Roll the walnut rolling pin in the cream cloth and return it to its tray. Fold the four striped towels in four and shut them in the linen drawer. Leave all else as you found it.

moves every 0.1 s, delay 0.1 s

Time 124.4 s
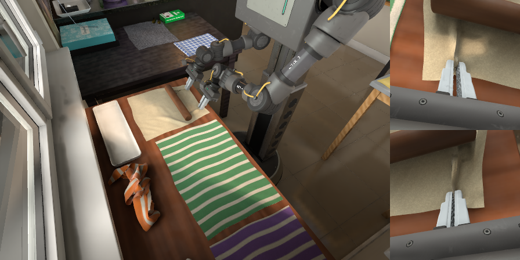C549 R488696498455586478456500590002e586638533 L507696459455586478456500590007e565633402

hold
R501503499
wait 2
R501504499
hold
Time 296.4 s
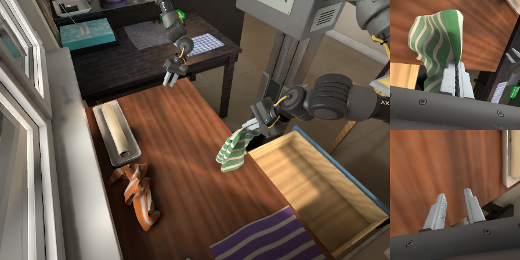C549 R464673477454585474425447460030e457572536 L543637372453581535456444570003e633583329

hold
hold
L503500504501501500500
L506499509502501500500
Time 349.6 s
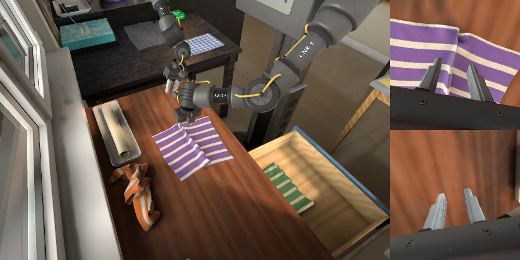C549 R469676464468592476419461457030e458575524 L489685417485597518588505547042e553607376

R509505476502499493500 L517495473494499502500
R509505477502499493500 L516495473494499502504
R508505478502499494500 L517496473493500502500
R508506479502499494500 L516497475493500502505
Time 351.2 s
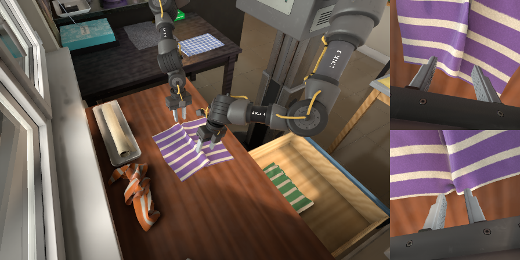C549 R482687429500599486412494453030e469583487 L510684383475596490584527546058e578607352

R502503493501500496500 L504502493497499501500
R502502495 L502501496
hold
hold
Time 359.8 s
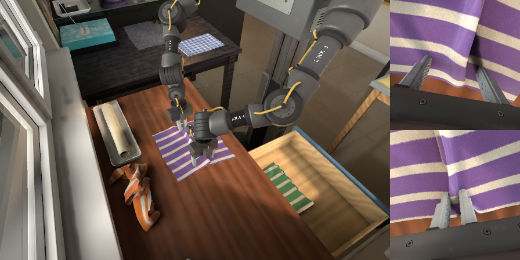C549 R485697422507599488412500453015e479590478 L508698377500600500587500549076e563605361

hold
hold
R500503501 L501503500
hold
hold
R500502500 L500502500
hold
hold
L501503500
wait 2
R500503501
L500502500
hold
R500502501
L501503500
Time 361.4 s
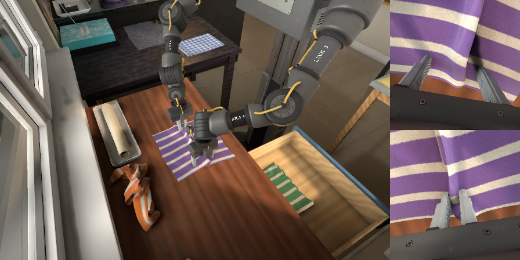C549 R485697422506599488412500452015e479590479 L508698377500600500587500549076e563605361

hold
R500503500
L501502500
hold
R500502501 L500503500
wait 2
R500503500
L500502500
hold
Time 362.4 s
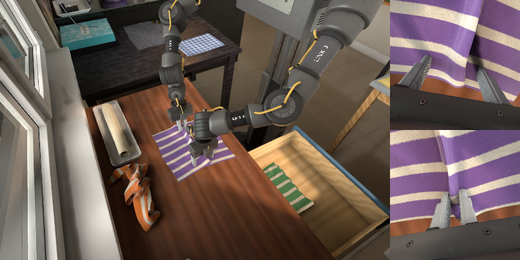C549 R485697422506599488412500453015e479590479 L508698377500600500587500549076e563605361

R500502500
L500503500
hold
hold
L500502500
R500503500
hold
hold
R500502500 L500503500
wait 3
R500503500 L500502500
hold
hold
R500502500
L500503500
hold
hold
L500502500
R500503500
R500503500500500499496 L500502500500500500506
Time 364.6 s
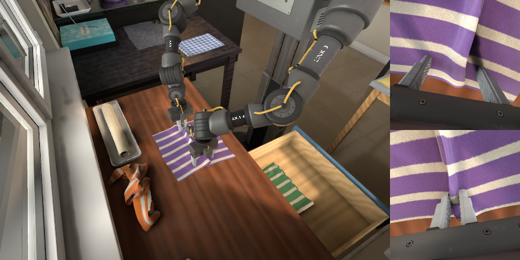C549 R485697422506599488412500452015e479590478 L508698377500600500587500549076e563605361

hold
R500502501
hold
R500502500500501500497 L500501500500500500508
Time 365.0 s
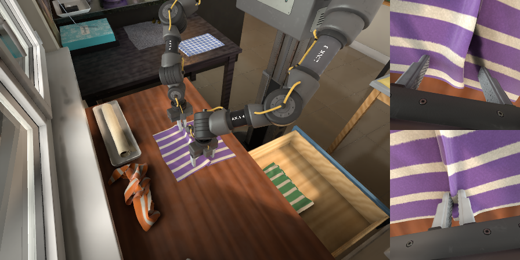C549 R485697422507599488412501452012e479590479 L508698377500600500587500549082e563605361

R500503500
R500503500500500500500
R500502501 L500502499
L500503499
hold
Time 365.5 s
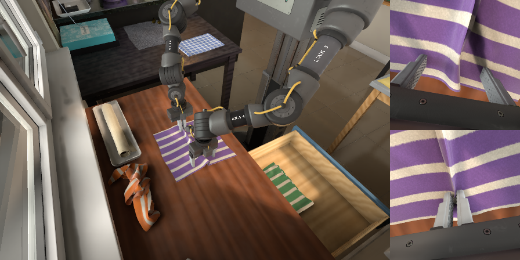C549 R485697422507599488412500453008e479590479 L508698378500600500587500549090e563605361

hold
R500500500 L500500500
hold
hold
hold
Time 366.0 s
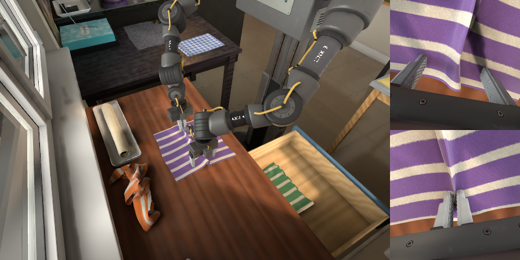C549 R485697422507599488412501453008e478590479 L508698377500600500587500549090e563605361

hold
R500501500500500500495 L499499500
L499498500
L500497500
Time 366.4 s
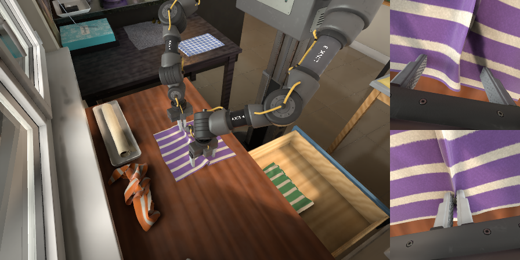C549 R485697422507599488412501453008e478590479 L508697377500600500587500549090e563605361

L500497500500500500486
L500498500
L501499500500500500472
L501500501
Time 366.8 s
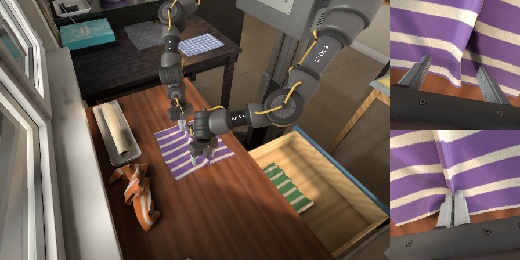C549 R485697422507599488412501453002e478590479 L508696377500600500587500549070e563605361

L501500501500500500485
L501500501
L501500501500500500486
L501500501
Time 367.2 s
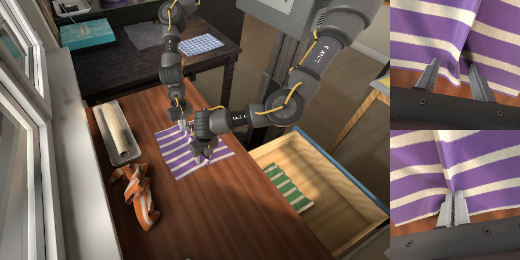C549 R485697422507599488412501453002e478590479 L508696378500600500587500549048e563605361

L501500501500500500486
hold
L501500500
L501500500500500500490
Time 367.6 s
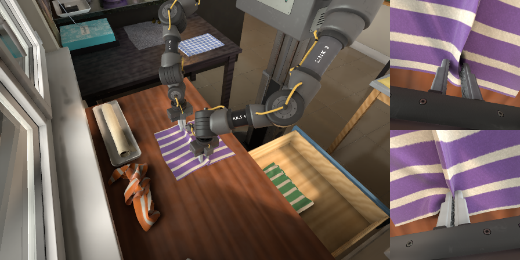C549 R485697422507599488412501453002e478590479 L509696378500600500587500549020e564605361

hold
hold
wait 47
L500500500500500499495
L500500500500500499495
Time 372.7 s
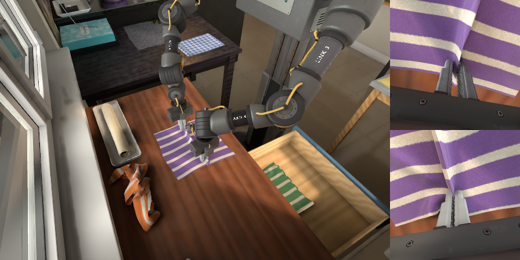C549 R485697422507599488412501453002e478590479 L509696378500600500587500549010e564605360

L500500500500500500495
L500500500
L500500500
hold
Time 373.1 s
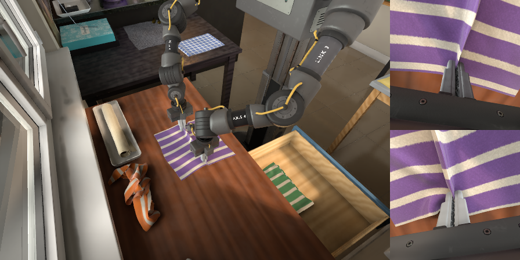C549 R485697422507599488412501453002e478590479 L509696378500600500587500549002e564605360

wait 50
R499497500499500501500 L499497500500500501500
R499494499498500503500 L499494500499501502500
R498489498498499504500 L498490500498501503500
R499485498498499504500 L498487500498501504500
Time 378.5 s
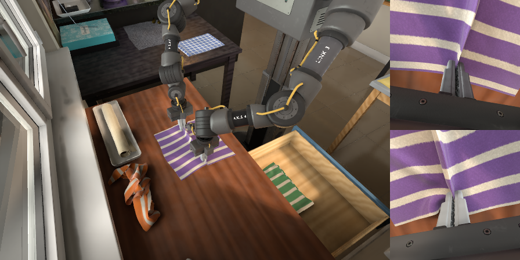C549 R485696422505599487412499453002e477589480 L509695378499600500587501549002e565605360

R498483499498499504500 L497484500498500504500
R498483499498500504500 L497484499498500504500
R498483498497500505500 L497484499498500505500
R497482498497500506500 L498483498497500506500
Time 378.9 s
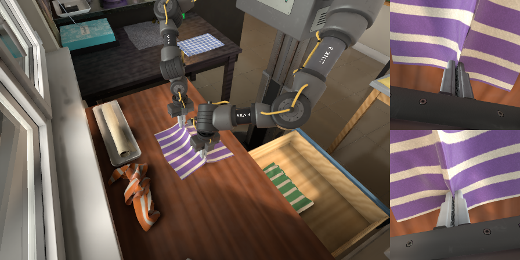C549 R484690422500599484413492452002e474586482 L508689378493600497587507548002e567604357

R498482499496500506500 L498482499497501506500
R498481499496500506500 L497481498496500506500
R497481499496500507500 L497481499496500507500
R497480498497499507500e493487500 L496480499496500507500
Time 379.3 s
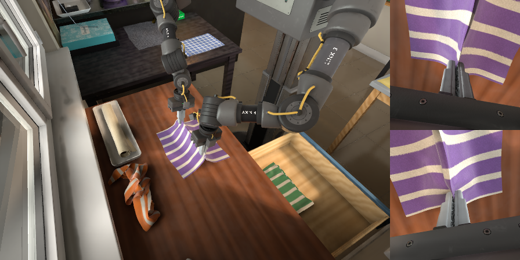C549 R483683421492597479414483453002e470582485 L507682377485599492586517547002e570603353

R497481498497500507500e494487500 L497481498496500507500
R496480497496500507500 L496480497497500507500e503491490
R496482498496500507500 L497482497497500507500e501487488
R496482498496500507500 L496482498496500506500e500489489
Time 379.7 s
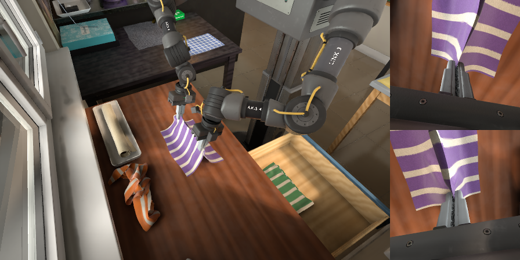C549 R482675420482595474416472454002e468578486 L505674377475596487584528546002e573602350

R496482498497500506500 L495482498496500506500
R495482497497500506500 L495482497497500506500
R494482496497500507500 L494482496497500507500e500490492
R494482496496500507500 L494482496496500507500e496486490
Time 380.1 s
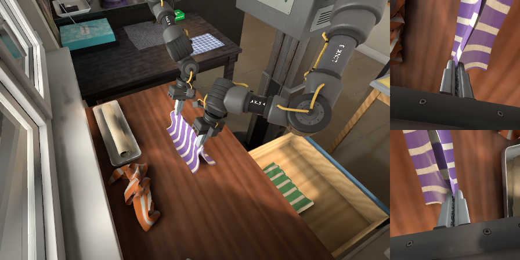C549 R480669419475592470418464455002e466574486 L504668376468593483582536545002e573598347

R494481496496500507500 L493481496496500507500e496487492
R493482497496500506500 L493482496497500506500
R493484496497500506500 L493484497497500506500
R494487497497500506500 L495487497497500505500
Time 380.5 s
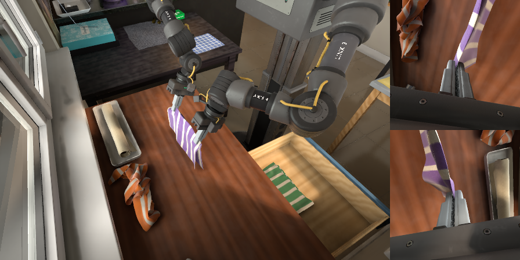C549 R477660417466587465423453457002e465571486 L501660374459588478577547543002e572594343

R497490497497500505500 L496490498497500505500
R498493498498500504500 L497493498498500504500
R498497499 L499497499
R499499500 L500499500499500501500
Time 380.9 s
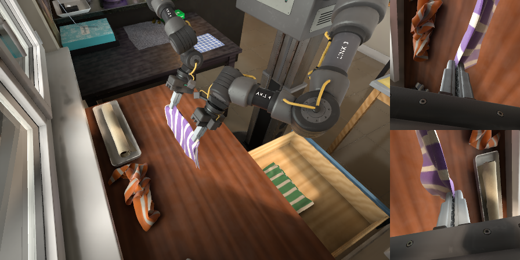C549 R476656416460583462426446459002e464569486 L499655373453584475574553541002e573593342

hold
hold
hold
hold
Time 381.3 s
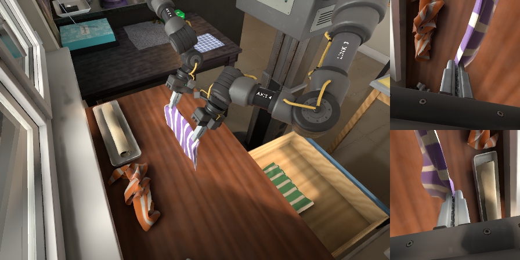C549 R475656416460583462427446459002e464569485 L499655373452584474574554540002e573593342

hold
hold
hold
hold
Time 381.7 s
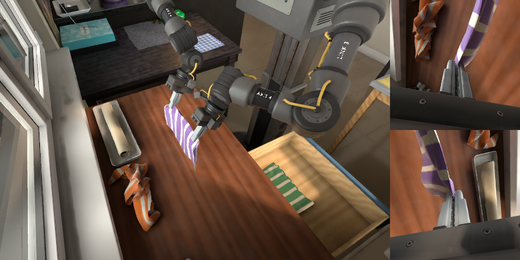C549 R475656416460583462426446459002e464569485 L499655373452584474574554540002e573593342

hold
R503501501499500501500 L502501501
R505502503499500502500 L505502503500500501500
R510504506499500502500 L510505506
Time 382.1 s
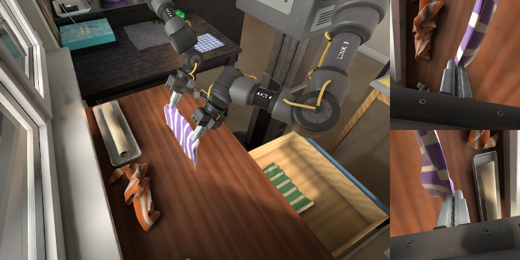C549 R476656417460583462427445459002e464569485 L499655373452584474574554540002e573593342

R513506507499500502500e504506496 L513506508499500502500
R516508509499500502500 L516508510
R517508510499500502500 L517509510499500502500
R517509511499501502500 L517510510499500502500
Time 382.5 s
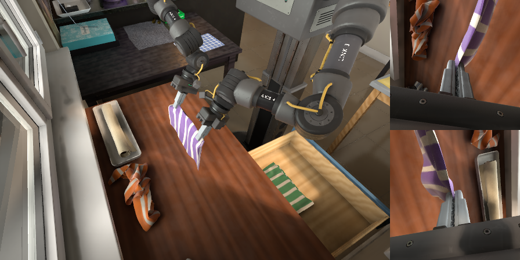C549 R480658419457581460428443460002e466572484 L504658376450583473572556540002e577596342

R516510510499501502500 L516510510498500502500
R516511509499500502500 L516511510498500502500
R515511508499500502500 L515511510499500503500
R514511508499500503500 L514511509499500503500e498486490
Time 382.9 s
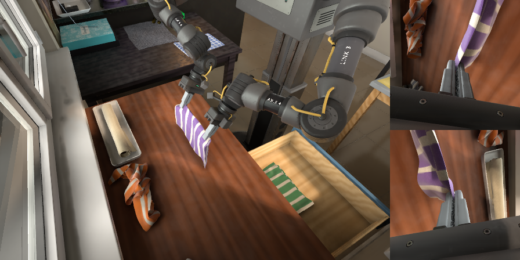C549 R487662423455580459429441461002e469578484 L511662380448581472571559539002e582599342

R514513508499500503500e510515497 L514512508499500503500e487480490
R514514508498500503500e510515497 L514513509499500502500e476475494
R514515509498500503500e510515498 L514514509499500502500e466473499
R515515509498500503500 L514514509499500503500e459474506
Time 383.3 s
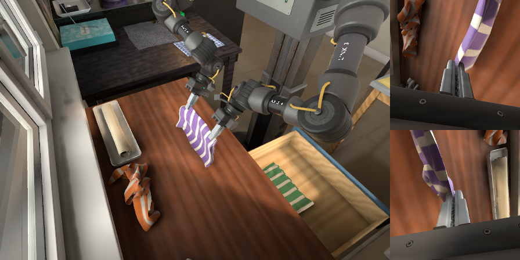C549 R493667426452577458432437463002e473585483 L516667383446578470568562538002e578592339

R514515509499500503500 L514515508498500503500e458480513
R513515508499500503500 L515515507498500502500e460486519
R513514507499500503500 L514515507498500502500e464492523
R513514507498500502500 L514515507499500502500
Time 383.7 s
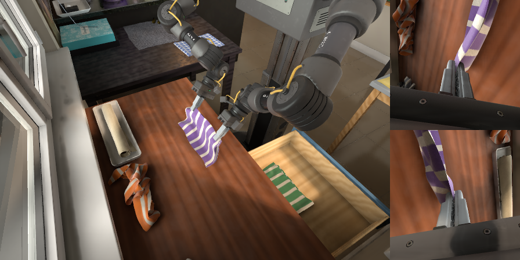C549 R498673430449574457434434464002e477591482 L522673386442575468566566537002e561583344

R512514508498500502500 L514515507499500502500
R512514507498500502500 L513515507499500502500
R512514507499500503500 L512515507498500502500
R511514507499500503500 L511514507498500503500
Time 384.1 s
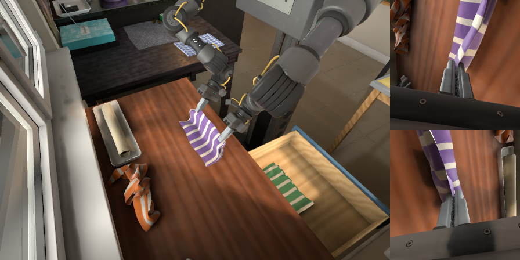C549 R503679433447571455436431466002e482595480 L527679389440573467564569535002e549583354

R511515507499500503500 L513514506498500502500
R510513506498500503500 L512514506498500502500
R511513506 L513514505498500502500
R510511505499500502500 L510512505
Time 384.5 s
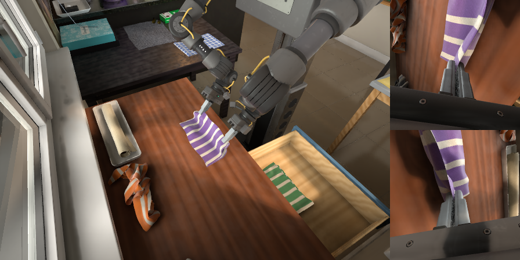C549 R507685435444568453439428467002e487600478 L531684392437570466561572534002e547590363

R510511505499500503500 L510511506499499502500
R510510506499500503500 L509510506498499503500
R509509506498500503500 L510510506
R509509506 L509509505498500502500
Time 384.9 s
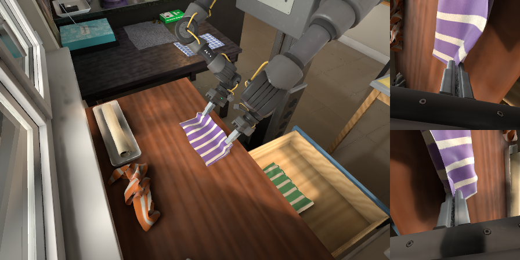C549 R512689437442566452442425468002e493604477 L535689394435567464558574533002e549598368

R510508505499500502500 L509508505498500503500
R509508505499500503500 L509508506
R507507505 L508506505499500502500
R505505504499500502500 L506505504499500502500
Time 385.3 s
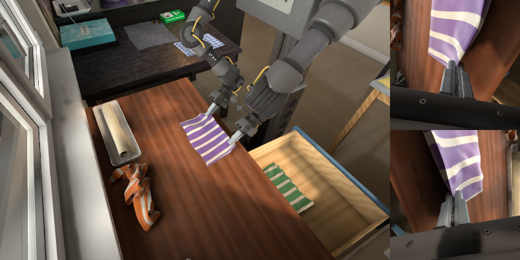C549 R515693439439563451444423470002e497608477 L539692396433564463556577531002e553604372

R504503502499500502500 L504503502499500502500
R502502501499500501500
R501501500 L501501500
hold
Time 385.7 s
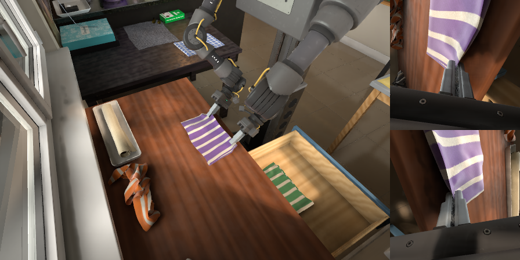C549 R517694441438561450446421471002e500610477 L540694397431562462554579530002e555607374

hold
hold
R500500500500500500510 L500499500500500500506
R500500500500500500506
R500499500500500500509 L500499500500500500510
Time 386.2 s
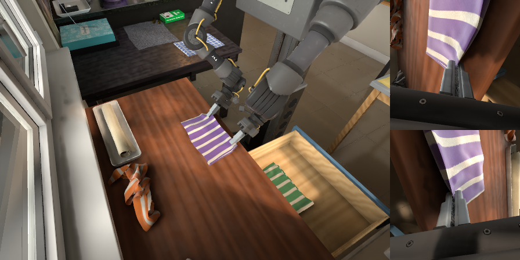C549 R517694440438561450446421471002e500609477 L541694397431562462554579530002e555607374

hold
R500498500 L500499500
R501498501 L501498501e505503497
R503497502 L503496502e508505495
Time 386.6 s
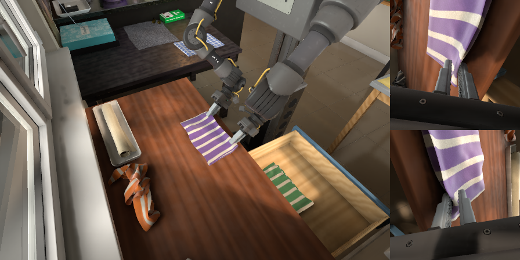C549 R517694440438561450446421471013e500609477 L541694397431562462554579530012e555607374

R506495504 L506495504e511506494
R508493506 L508493504e513506493
R509493507 L510493505
R510492507 L511492506
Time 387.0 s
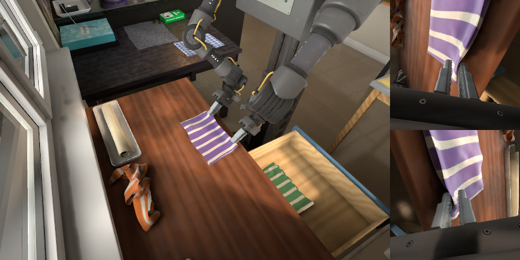C549 R519692442438561450446421471013e499611480 L543692398431562462554578530012e559609371

R508492507 L509491505
R505491506 L507491504500500500505
R501491504500500500500 L503491502501499500500
R497491502501500498503 L500490501504497500509
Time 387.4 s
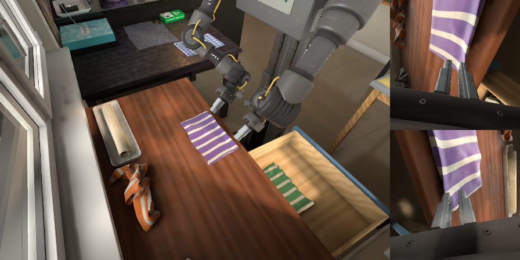C549 R522689445438561450446421470013e498613485 L546688400431562462554578530012e564611368

R492491501502500496500 L498489499507495499500
R487490501503500494504 L496488498509494499504
R484491501503500494500 L495489498510493498500
R482491501504500493500 L494490498510493498504
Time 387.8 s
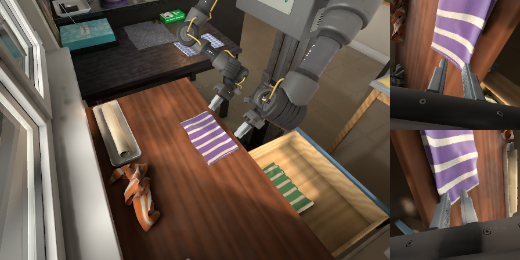C549 R519685445441565452442425468017e493611489 L546684400434566463553575540025e565608363

R480490501504500493500 L494491497511492498500
R478490502504500493503 L494492498511492498505
R478492502504500493500 L493495498511491499500
R478493502504501493500 L493497499510489500504
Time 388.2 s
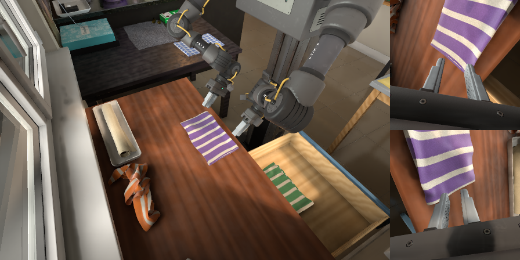C549 R512681446448573456435432465020e483604493 L544680399440573467550566556034e565603356

R478493504503501494500 L491499500510488500500
R478494505503500494500e479467490 L491499501511487499504
R477494506503500495500e479458479 L489499503511486500500
R475494507503500495504e478454484 L489499504511486500505
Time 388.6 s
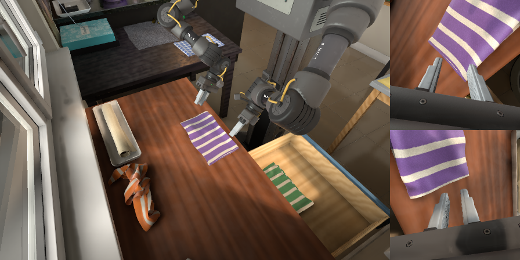C549 R503679447454579460429440462020e474594493 L540679399446578468540557572042e569601352

R472494510503500495500e476456500 L488499505511486500500
R469495512503500495505e475464517 L486499505512486500504
R469495513503500494500e477474532 L485499507512486500500
R470495513502500494500e480482542 L485498508511486500504
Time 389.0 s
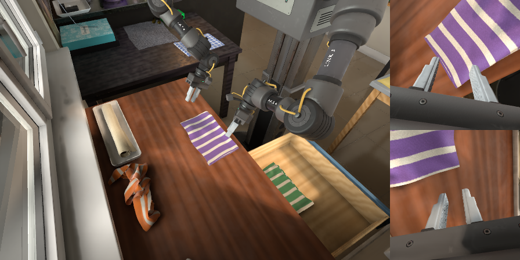C549 R492676451460584463426446460025e465577492 L535679401453583471524544587051e580607351

R470495512502500495500e483488547 L486499507511486500500
R471495512502500496500e488493547 L486498506511486501504
R473496511503500495503e491496545 L485498506511486501500
R475496511502499495504e495497539 L486499506510487500500
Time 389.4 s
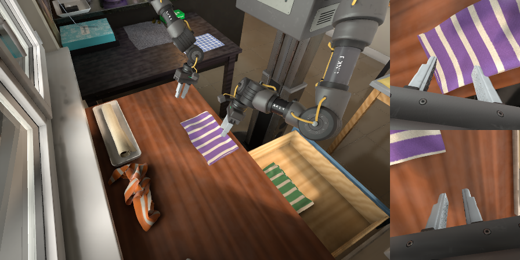C549 R479674456466588466422453458025e458572509 L529679403458588475505529595059e594617357

R477496510502500496500e497498533 L487500506509487500500
R481497509502500497500e499500527 L487501506507487499504
R487498506502500497500e500501518 L487502506506488498500
R490499505501500497500e499497510 L487506506506488498500
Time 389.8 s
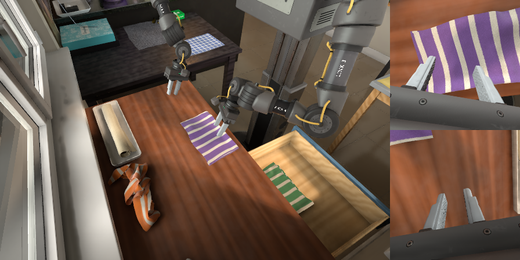C549 R471673459470590469420459457029e456571523 L524679405463590479490518598063e602626371

R494499502501500498500e499497503 L486507506506487498500
R497500501e499497500 L486508506506487498503
Re500500499 L487509506506488498500
R501500500 L487509505506488498500
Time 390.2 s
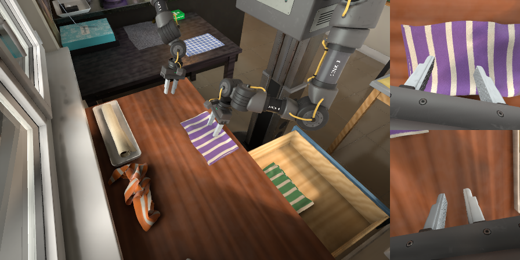C549 R468673461474592470419462456029e456570526 L518682408470594482471509595066e600632384

L488508505505489498500
L490507505505490498503
L492506503504491499500
L496505502504492499500
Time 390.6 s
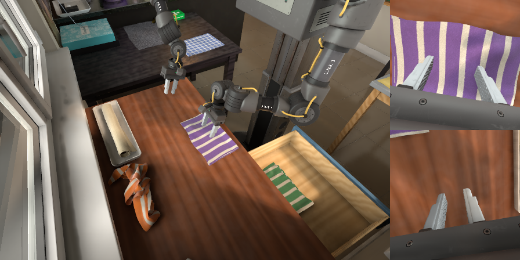C549 R468673461474592470419462456029e456570525 L513686410476596485457503590069e596633391

L498502501503495499500
hold
L500500501500499500500
hold
